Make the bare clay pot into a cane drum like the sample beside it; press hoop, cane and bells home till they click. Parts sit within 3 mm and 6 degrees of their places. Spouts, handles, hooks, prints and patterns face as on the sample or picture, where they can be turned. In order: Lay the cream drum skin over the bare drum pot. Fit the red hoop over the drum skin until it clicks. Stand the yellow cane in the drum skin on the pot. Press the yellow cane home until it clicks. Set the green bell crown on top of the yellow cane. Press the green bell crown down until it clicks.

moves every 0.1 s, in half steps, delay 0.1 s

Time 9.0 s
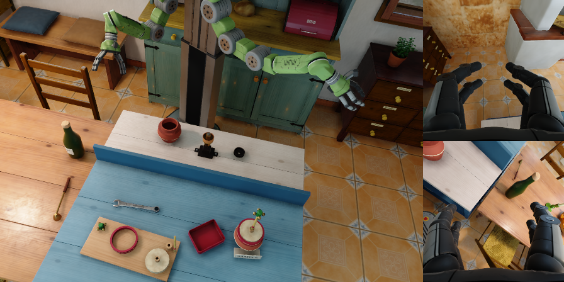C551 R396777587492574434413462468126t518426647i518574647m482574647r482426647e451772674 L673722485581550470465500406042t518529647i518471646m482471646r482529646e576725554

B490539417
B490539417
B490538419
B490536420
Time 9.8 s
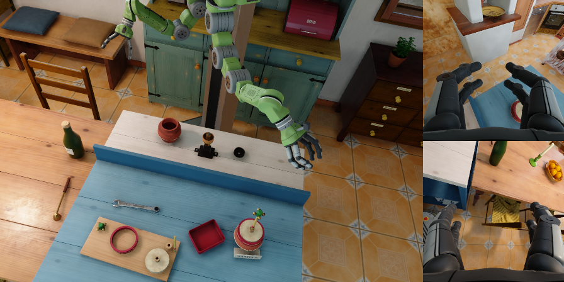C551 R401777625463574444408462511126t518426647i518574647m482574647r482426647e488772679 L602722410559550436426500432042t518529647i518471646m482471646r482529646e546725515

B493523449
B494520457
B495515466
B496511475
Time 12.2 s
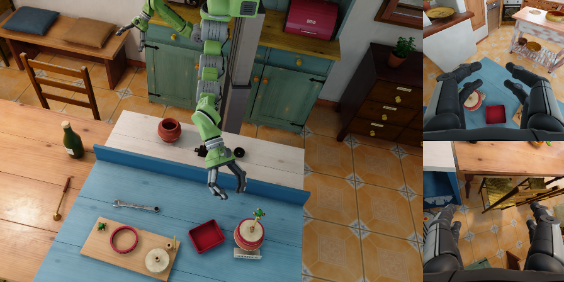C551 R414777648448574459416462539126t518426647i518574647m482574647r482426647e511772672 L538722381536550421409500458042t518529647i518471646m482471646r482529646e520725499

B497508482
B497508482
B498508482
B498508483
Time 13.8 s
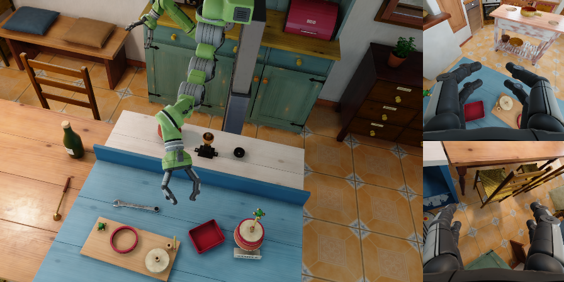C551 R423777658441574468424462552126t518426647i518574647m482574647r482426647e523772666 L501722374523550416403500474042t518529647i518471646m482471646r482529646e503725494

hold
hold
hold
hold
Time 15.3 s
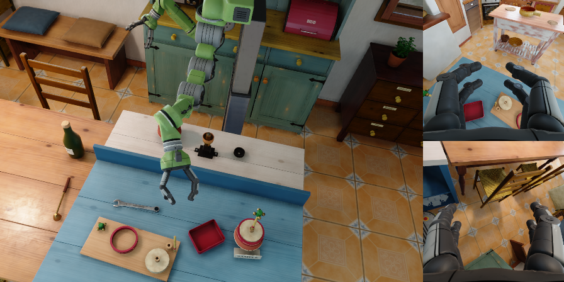C551 R423777658441574468424462553126t518426647i518574647m482574647r482426647e524772666 L500722374522550416403500475042t518529647i518471646m482471646r482529646e503725494

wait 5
R503502501 L503500503
R503508501e500510500 L503508503e499508498
R503518503e500520500 L503518503e499518498
R501528504e498530501 L503526501e499528498
R501536502e500536500 L503534501e499536498
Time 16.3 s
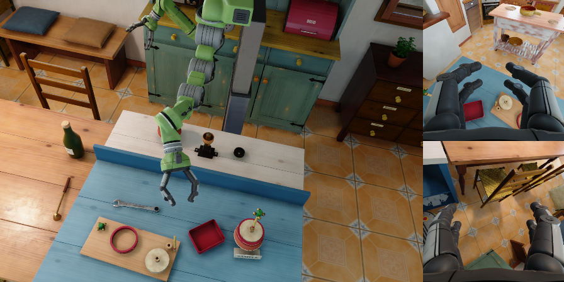C551 R423780659441574468424462553126t518426647i518574647m482574647r482426647e524774666 L500725374522550416403500475042t518529647i518471646m482471646r482529646e503728494

R503544501e502542499 L501544504e500542500
R503552501e506546498 L501550504e501548502
R503550501e504546499 L503548503e500548500
R503546501e500546500 L503544501e499546498
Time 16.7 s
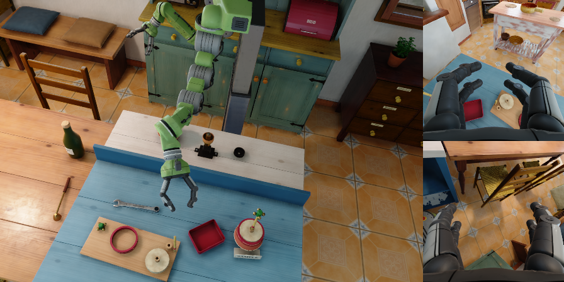C551 R423791658441575468424463553126t518426647i518574647m482574647r482426647e524783666 L500736374522550416403500475042t518529647i518471646m482471646r482529646e503737494

R501542504e498544501 L503540501e499542498
R501542504e500542500 L503540503e500542500
R503538501e500540500 L503536503e500538500
R503540501e500542500 L503538503e500540500
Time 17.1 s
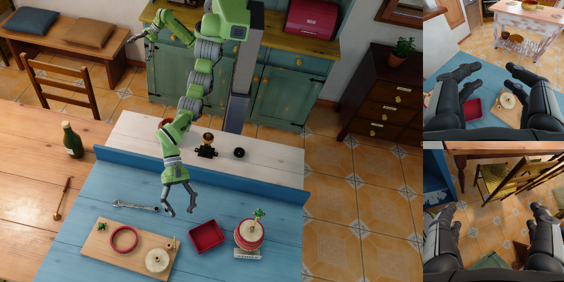C551 R423800659441574468424462553126t518426647i518574647m482574647r482426647e525792665 L500745374522550416403500475042t518529647i518471646m482471646r482529646e503746494

R503540501e498542501 L503536501e499540498
R503542501e500542500 L503542501e499542498
R503540501e500542500 L503538503e500540500
R501542502e500542500 L503540503e500542500
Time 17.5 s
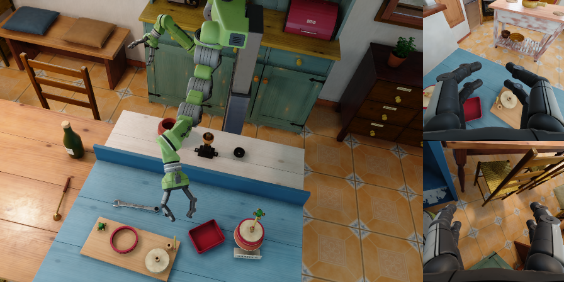C551 R423809658441575468424462553126t518426647i518574647m482574647r482426647e525801665 L500754374522550416403500475042t518529647i518471646m482471646r482529646e503755494

R501540504e498542501 L503538503e499540498
R503540503e500542500 L501540502e499540498
R503540501e500542500 L501540502e500542500
R503542501e500542500 L503540503e500542500
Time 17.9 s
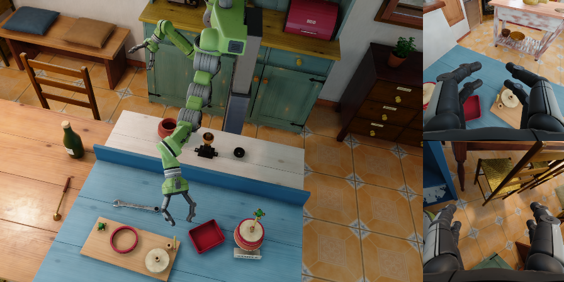C551 R423818659441574468424462553126t518426647i518574647m482574647r482426647e524810666 L500763374522550416403500475042t518529647i518471646m482471646r482529646e503764494

R501542502e500542500 L503538503e500540500
R501538502e500540500 L503538501e499538498
R503538501e500538500 L503536501e499538498
R503538501e500538500 L503536503e499538498
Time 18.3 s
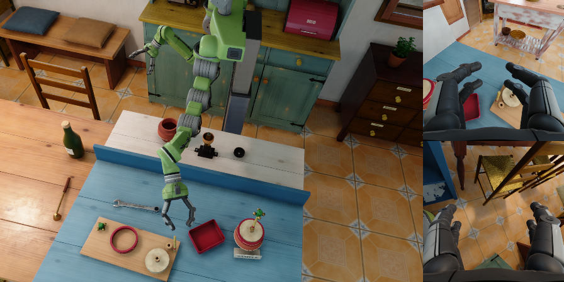C551 R423826659441574468424462553126t518426647i518574647m482574647r482426647e524819666 L500772374522550416403500475042t518529647i518471646m482471646r482529646e503773494

R503538501e500540500 L503536503e500538500
R501538502e500540500 L501538502e500540500
R501538502e500538500 L501536502e499538498
R503532501e498536501 L503530501e499534498
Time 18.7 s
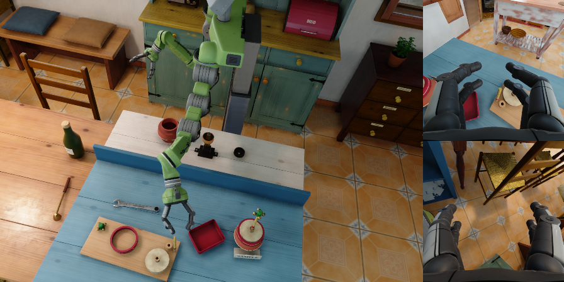C551 R423835659441574468424462553126t518426647i518574647m482574647r482426647e525827665 L500780374522550416403500475042t518529647i518471646m482471646r482529646e503781494

R503522501e494534502 L503520503e499528498
R503512501e494522502 L503512503e499518498
hold
hold
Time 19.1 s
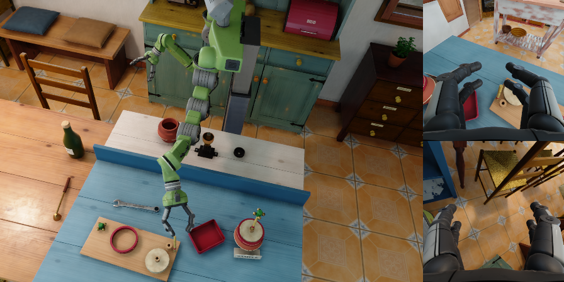C551 R423839658441574468424462553126t518426647i518574647m482574647r482426647e524834666 L500784374522550416403500475042t518529647i518471646m482471646r482529646e503787494

L483498495500504500500t500497500i500501501m500501501r500499501
L461498486498508501500t500498499i500501500m500501500r500499500
L440494479496512501500t500489497i500514497m500514497r500486497
L426498475497516499500t500498500i500502500m500502500r500498500
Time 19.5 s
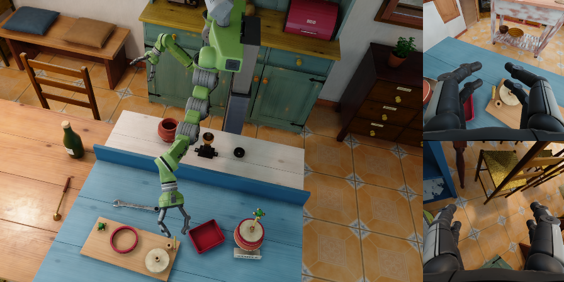C551 R424839658441574468424462553126t518426647i518574647m482574647r482426647e524834666 L494784372519549415402500478039t518527647i518472647m482472647r482528646e501786493

L420500471497518499500t500494499i500509498m500509498r500491498
R501500504 L424512471496518499500t500504501i500496501m500496501r500504501
L445538477496514501500
L467564484
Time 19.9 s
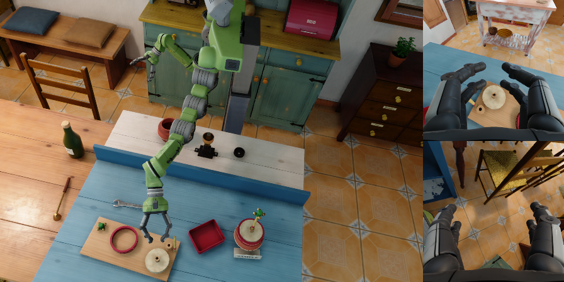C551 R423839659441574468424462553126t518426647i518574647m482574647r482426647e524834666 L478786365509548413401500490028t518523646i518478645m482478645r482522645e496779490

L490580489498504501500i500498501m500498501r500502501
L504582494
L511576496
L512564498
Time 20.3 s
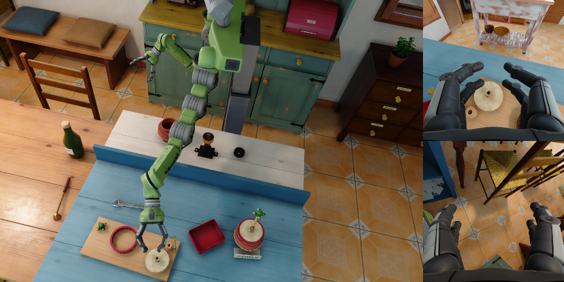C551 R423839659441574468424462553126t518426647i518574647m482574647r482426647e524834666 L475803363507547412400500492034t518525646i518475647m482475647r482525646e495783490

L512554498
L511544501
L506522500
L503508503
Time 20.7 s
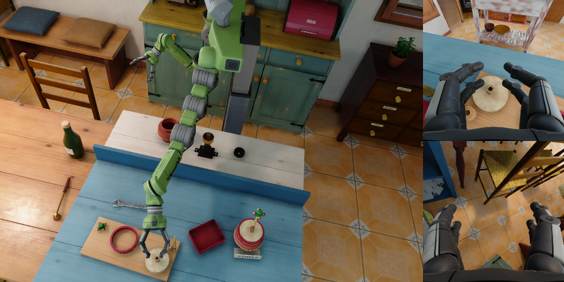C551 R423839659441574468424462553126t518426647i518574647m482574647r482426647e524834666 L477814362507547412400500492034t518525646i518475647m482475647r482525647e496788491

hold
hold
hold
hold
L504510501
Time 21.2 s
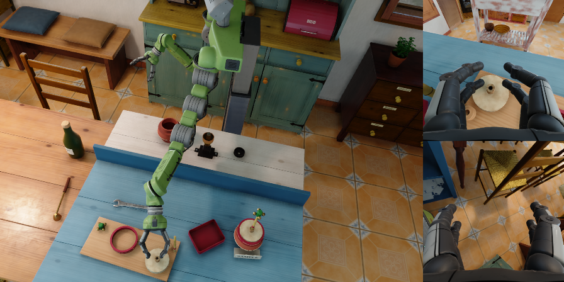C551 R423839659441574468424462553126t518426647i518574647m482574647r482426647e524834666 L477814362507547412400500492034t518525646i518475647m482475647r482525647e497788491

L506522500
L506530500
L506528500
L504526501
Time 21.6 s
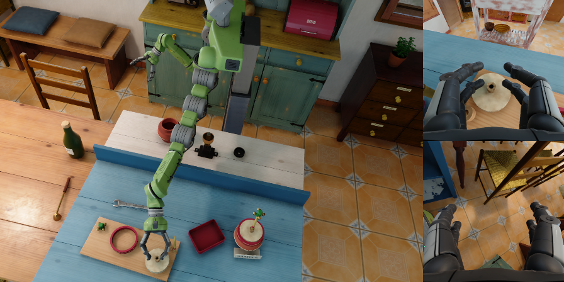C551 R423839659441574468424462553126t518426647i518574647m482574647r482426647e524834666 L478818362507547412400500492034t518525646i518475647m482475647r482525647e497789491

L504518501
L503510503
hold
hold
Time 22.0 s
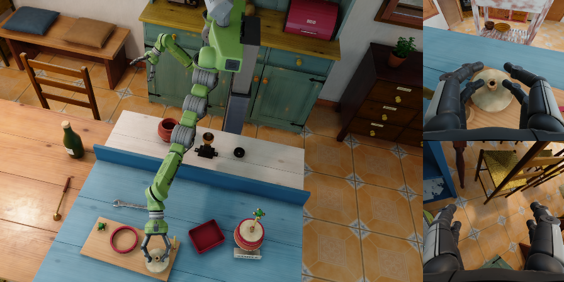C551 R423839659441574468424462553126t518426647i518574647m482574647r482426647e524834666 L478823361507547412400500492034t518525646i518475647m482475647r482525647e497789490

hold
Lt500496500i500505500m500505500r500495500
hold
Lt500496500i500505500m500505500r500495500
Lt500496500i500505500m500505500r500495500
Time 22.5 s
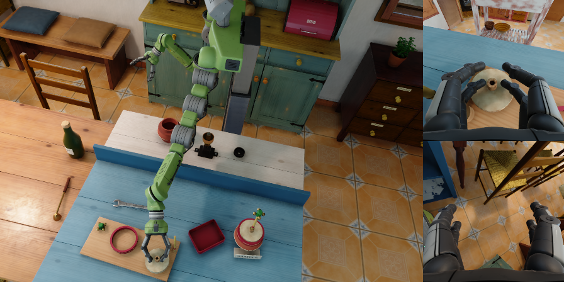C551 R423839659441574468424462553126t518426647i518574647m482574647r482426647e524834666 L478823361507547412400500492027t518522646i518479647m482479647r482522647e497789490

Lt500496500i500505500m500505500r500495500
Lt500496500i500505500m500505500r500495500
Lt500496500i500505500m500505500r500495500
Lt500496500i500505500m500505500r500495500
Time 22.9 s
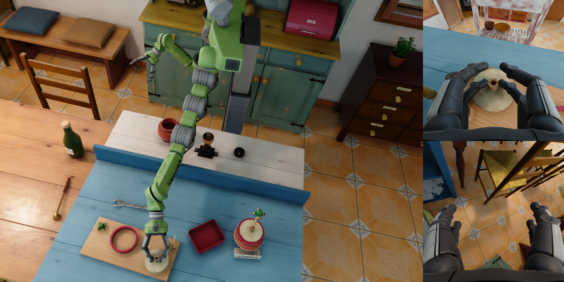C551 R423839659441574468424462553126t518426647i518574647m482574647r482426647e524834666 L478823361507547412400500492017t518517646i518484647m482483647r482517647e497789490

Lt500496501i500505500m500500499r500500499
Lt500496500i500505500m500500499r500500499
Lt500496500i500505500
Lt500495500i500505500
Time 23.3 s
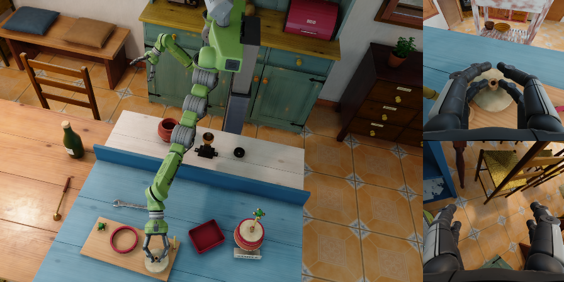C551 R423839659441574468424462553126t518426647i518574647m482574647r482426647e524834666 L478823361507547412400500492006t518512646i518490647m482483647r482517647e497789490

Lt500495500i500505500
Lt500495500i500505500
Lt500497500i500501500
Lt500497498i500505497m500506498r500494498
Lt500498498r500495498
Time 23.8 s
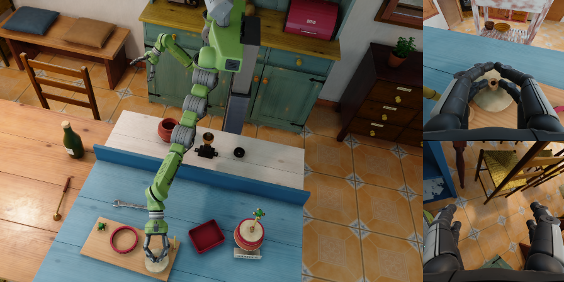C551 R423839659441574468424462553126t518426647i518574647m482574647r482426647e524834666 L478823361507547412400500492000t518507647i518493647m482483647r482517647e497789490

hold
hold
hold
hold
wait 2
